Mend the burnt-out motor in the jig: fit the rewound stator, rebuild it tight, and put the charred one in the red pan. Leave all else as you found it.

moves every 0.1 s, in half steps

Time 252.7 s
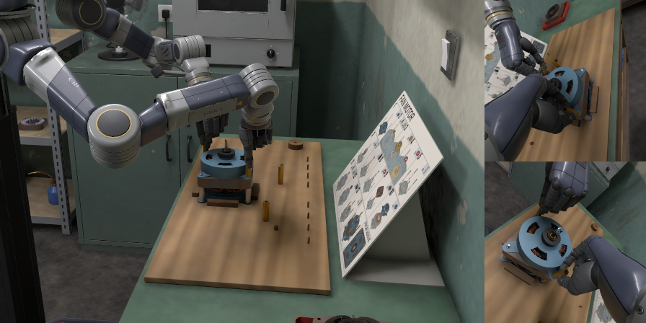C522 R507628558500600499508501600000t512535624i517556625m506544570r490540562l479540556e443592495 L481628587500600500455500589000t517464624i516442625m506456569r490460561l479461555e442594681

R497498499502564499500t506517494m500500497r500500497l500500498 L497498499500564500500
R499498498500554500500 L497498499498554501500t499485495m500500497r500499497l500500498
R500498500499528498500t510517494i502485494m500500497r500501497l500501498 L496498500498530501500
R500498500499508498500 Lm500500497e506492499
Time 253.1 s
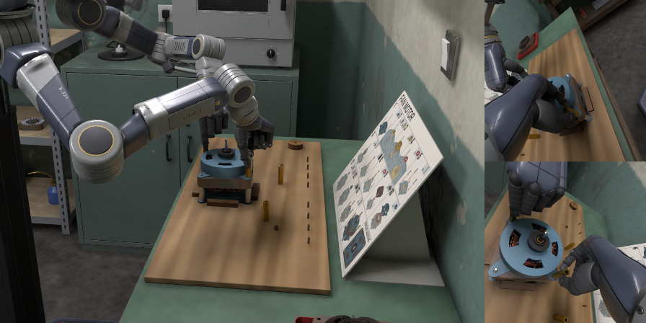C522 R507628559500600500543500590000t510535624i517556625m506544566r490540559l479540554e437597492 L481628587500600500490500600000t518464624i516442625m506456566r491459557l479460552e446591680

Rt510518494m500500497l500501498 Lr499499499l500499499
Lt498489496i502513495m500499498
Rt501516495m500501498r500501499l500501498 Lt498494498i501507497r499499499l500499499
Lt499494498i501507498r500499499
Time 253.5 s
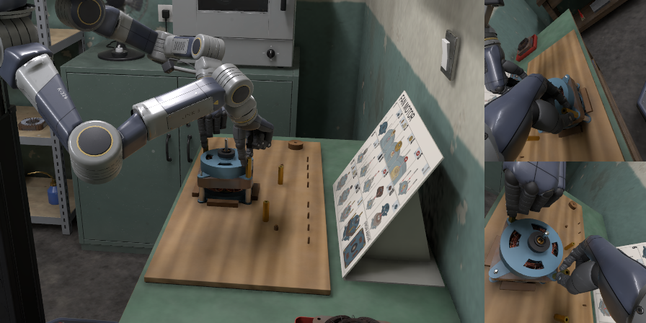C522 R506628559500600500543500590000t517537624i517555625m506545563r490541557l478542551e437597492 L480628587500600500491500600001t515465624i516443625m507455563r490458556l478459551e446590680

L503498501502498499500t500497499i500502499
R503498497500500500500t501516494r499502499 L503498501502494499500t501500500i500499500m500501501r500501501l500500501
L503500501500488500500t501501500i500498500r500501501
L500500500499482498500t501502500i500497500
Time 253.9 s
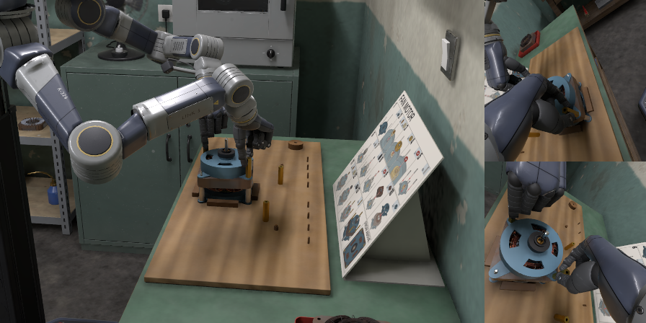C522 R506628559500600500543500590000t517537624i517555625m506545563r490543556l478542551e437597492 L481628587500600500485500599003t516466624i516440625m507456564r490459557l478459552e446591681

L498498501500478500500t500503500
L500498500500476500500
L499500498500476500500t500501500
L497500499500476500500t499498500i499501500m500500510r500501508l501502507
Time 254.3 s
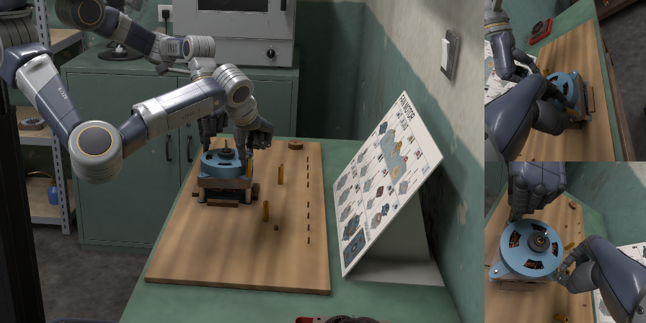C522 R507628559500600500543500590000t517537624i517555625m506545563r490543556l478542551e437597492 L481628587500600500467500594006t516468624i516439625m507456565r490459558l478459552e444592681

L497500499500482500500t499496500i500504500r500501509l501502508
L497500499502492499500t499496500
Lt499496500i500504500
Lt500499499i500502499
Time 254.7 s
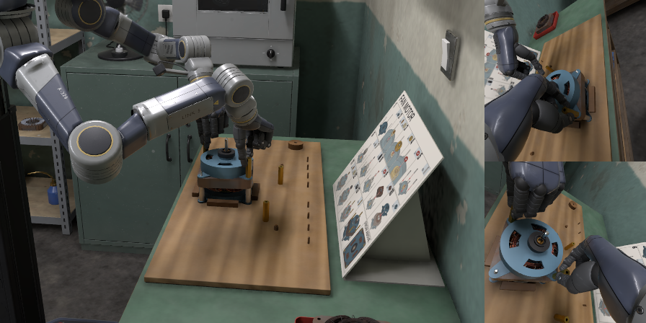C522 R507628559500600500543500590000t517537624i517555625m506545563r490543556l478542551e437597492 L481628587500600500461500592002t515465624i516441625m507456574r490460566l479461560e443593681

Lt501492497i501508497m500500498r500500498l500500498
L500500500t502486495i503514494m500500497r500500497
L500498500500522500500t502484495i503516494m500500497r500500497l501500497
Rt500516494 L498498501500550500500m500500497r500500497l501499497
L498498501500562500500m500500497r500500497
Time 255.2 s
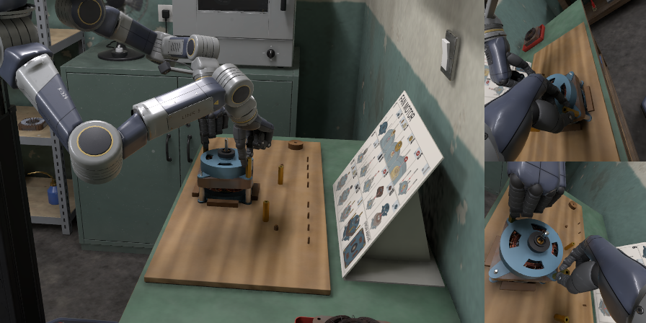C522 R507628559500600500543500590000t517537624i517555625m506545563r490543556l478542551e437597492 L481628587500600501485499599000t517463624i516442625m507456570r490460562l479460556e445591681

L499498498500564500500t499486495m500500497r500500497l501500498e530482483
L500500500500564500500t499488496i502515495m500500497r500500497l500500498
L502498499498562501500t499486495i502514495m500500497l500500498
L504498498500542500500m500500497r500499497l500500498
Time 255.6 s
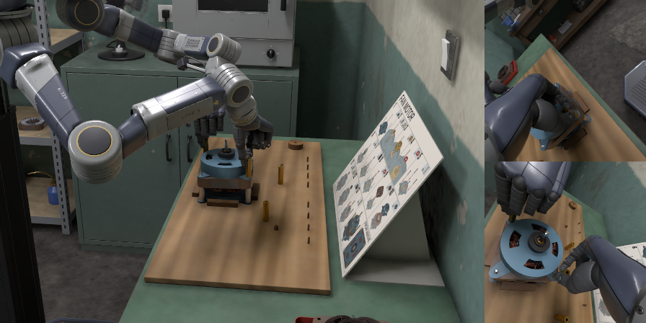C522 R506628559500600500543500590000t517537624i517555625m506545563r490543556l478542551e437597492 L480628587500600500531500595000t518463624i517444625m507456566r490460559l479460553e451588676

L504498498499516498500m500500497l500499498
hold
Lt496486494m500499498r500499499l500499499
Rt500513495i502488496 Lt496488495i501511495
R503490497t500506498i501495498 L502488499t498495498i500505498m499500500
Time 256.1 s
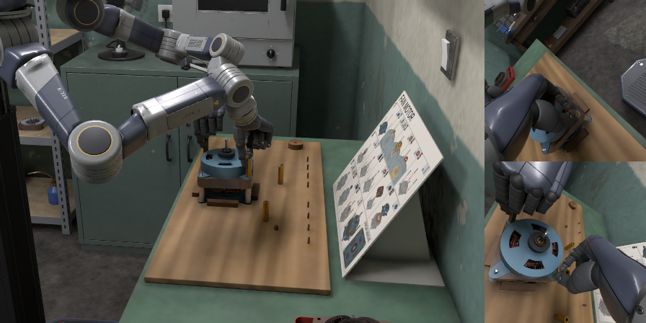C522 R506628559500600500543500590000t517537624i517555625m506545563r490543556l478542551e437597492 L480628587500600500534500594000t519463624i517444625m507455563r490458557l478459552e452588675

R503482497t500499500i500501500 L504472498t500501500i500499500m500501501r500501500e510480502
R504470494500498500500t500498500i499502500e513478494 L523462499502492499500t500502500i501498500
R505460487500494500500t499497500i499503500 L545464498502482499500t499503500i500497500
R511470469498484501500t499497500i499502499 L569478498500474500500t499506500i499494500m500500502r500500502l500501501
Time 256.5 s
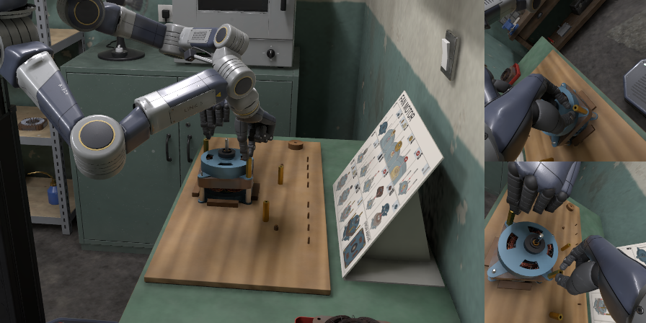C522 R508622557500600500542500591002t517535624i517558625m506545563r490543556l478542551e439593490 L486621587500600500528500596001t519465623i517442625m507456564r490459557l478459551e455583674

R516488456498476501500t499494500i499505500m500498503r500498504l500499503 L591494498500468500500t498506501i499494501m500501505r500500504l501502503
R522498445500470500500i499505500m500499503r500499504 L601502498500464500500t497504501i499495501m500500503r500501503l500501505e523484473
R525506437500466500500t499497500i499504501m500499507r500498507l501498506 L603506497499462498500m500502504r500501505e526482469
R524518440500466500500i499503500m500500505l501499503 L603506497501462497500t498501500i499499500m500502504l500500502e525484463
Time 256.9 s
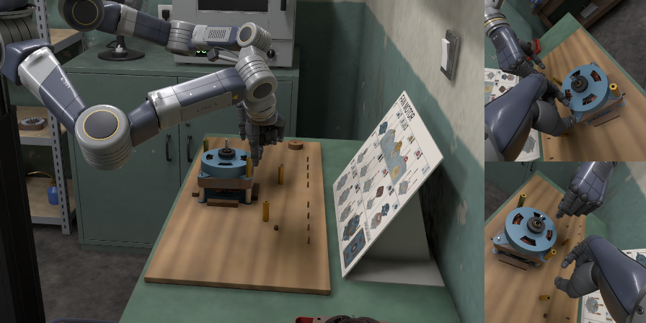C522 R513622545500600499522501598010t516529624i516564625m506544567r490541560l478540554e442588490 L508621586499600500502500600010t516471624i516435626m507457568r491460561l478461556e460580668

R518534446500470500500r500500503l500500503 L603510497501462497500r499499503l500500502e527486456
R512544462500480500500m500500502r500500502l500500502 L586530498499468498500m500500502r499499503e519498459
R505546482500488500500m500500502r500500502 L563552499499476498500m500499502r500500502l500500502
R500536496m500500502 L533556501501486497500r500500502
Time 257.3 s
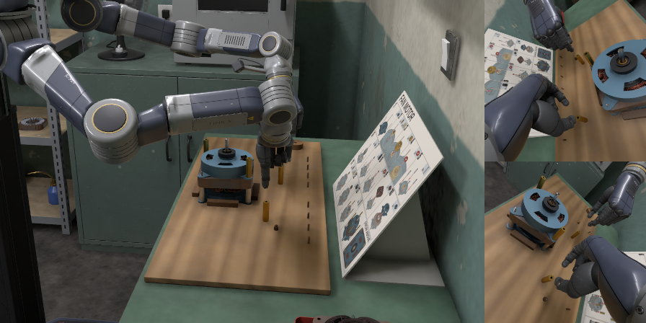C522 R516631537500600500505500600011t515529624i515566625m506543571r490541565l478540558e445587493 L527628585499600500479500598010t515471624i515435626m507458572r490460565l478461558e464579660

R497524499m500500502r500500501l501500501 L510544502l501500501
R496512500m500500502r500500501 L499524503m499499501
Rm500500502
R498498501l500499501 Lm500499501
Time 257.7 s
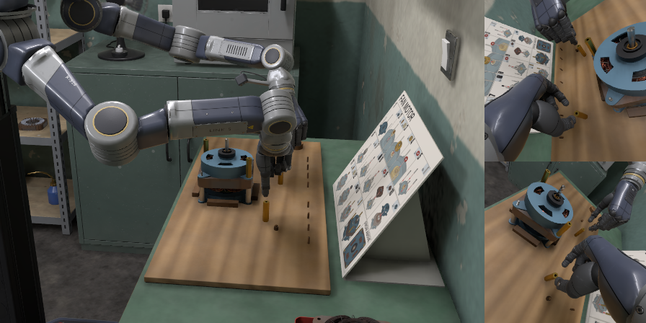C522 R516634537500600500505500600011t515528624i515566625m506543573r490541566l479540559e444589494 L529634586500600500477500597010t515471624i515435626m506457573r490460566l479461559e464582658

Lm500499501
hold
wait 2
R498496501
hold
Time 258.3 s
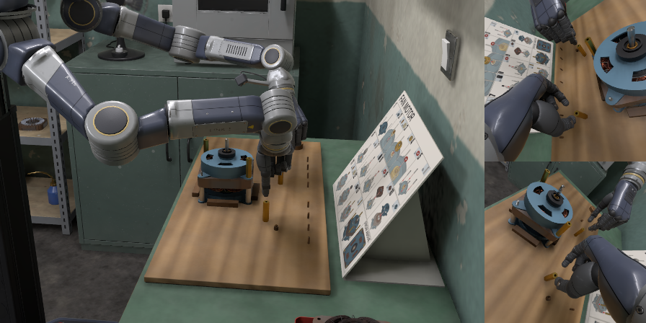C522 R517634537500600500505500600011t515529624i515566625m506543574r490540566l478539560e445588494 L529634586500600500477500597011t515471624i515435626m506456574r490460566l479461559e464582658

hold
hold
R496508502t500501500 L497508499
R498518501t500507499i501495499m500500499r500500499l501500499 L497518499
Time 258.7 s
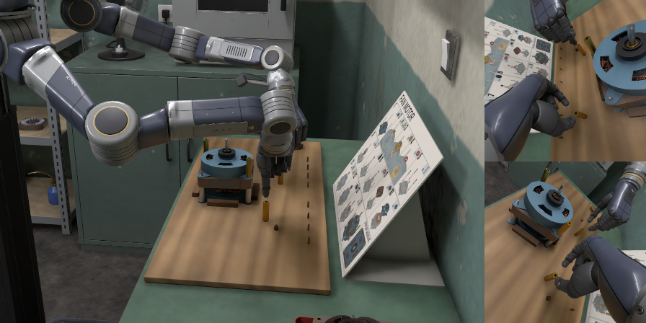C522 R517635537500600500505500600010t515529624i515565625m506543574r490540566l478539560e445589494 L529636585500600500477500597011t515471624i515435626m506456574r490460566l479461559e464583658

R497526499t500503500i500498500m500501500r501500500l501500500 L496526500500498500500
R499530498t500508498i501493498m500500499r500500498l500501499 L496530502
R498528501t499496501i499502501m500500501r500500501l500500501 L496528502498498501500
R498522501r500500501 L497522499
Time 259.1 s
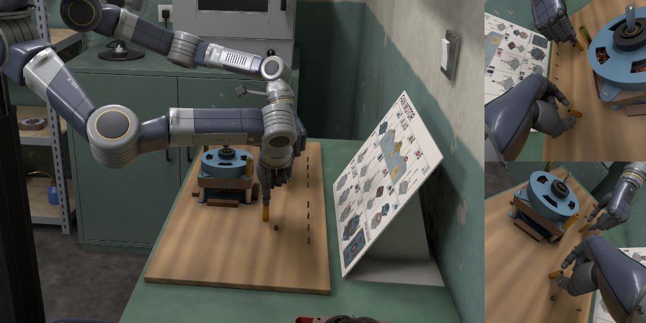C522 R517642537500600500505500600005t515533624i515563625m507543574r490540566l479539559e444591496 L529642586500600500475500597011t515471624i515435626m506456574r490460566l479461559e463586657

R498518501t500494501l500500501 L497518499
R496514500t500504500i500497500 L498516501t500496500i501505500
R496508500t501506500i501495500 L498508501t500495500i501506500
R498502501500498500500t500506500i501495500 L497500499500498500500i501506500e503494497
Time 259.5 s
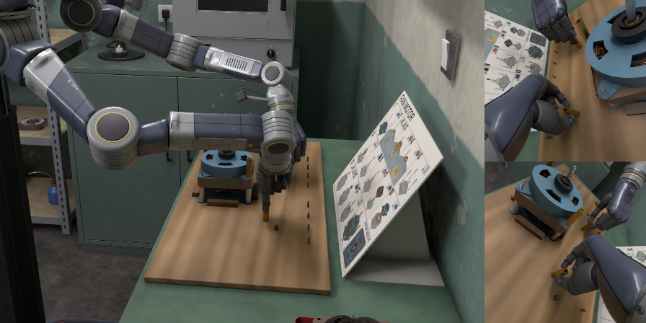C522 R517645536500600500505500600003t515534625i516561626m507543574r490540566l478539560e444592496 L529645585500600499475500597005t515468624i516440626m506456574r490460566l479461559e462588656

Rt500505500i501495500 Lt499496500i500506500
R496496502500502500500t500501500 L496498502500500500500t499496500i500506500
Rt501506498i501494498m500500499r500500499l500500499 Lt500499500i500503499
Rt501513495i501488495m500500497r500500497l501500497 Lt501493498i501508497m500500499r500500499
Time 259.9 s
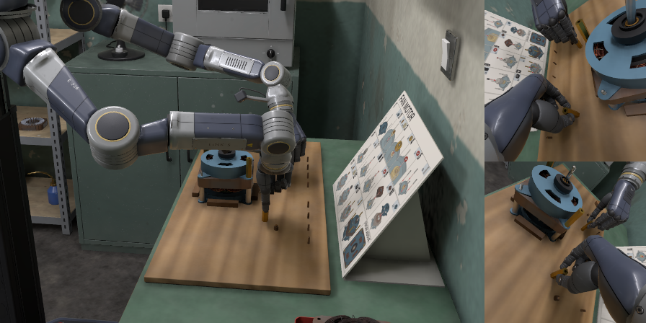C522 R517645537500600500505500600000t515535625i516558626m507543574r490540566l478539559e444592496 L528645585500600499475500597002t515467625i516443626m506456574r490460566l479461559e462587656

Rt502518493i503484493 Lt502486495i502514494m500500497r500500497l500500497
Rm500500497r500500497l501501497 L498498501t502482493i503516493
R498498501m500500497r500500497 L498498501t502483494m500500497r500500497l501500497
Ri501484494m500500497r500500497l500500498 Lt502483494i503517493m500500497r500500497l501499498
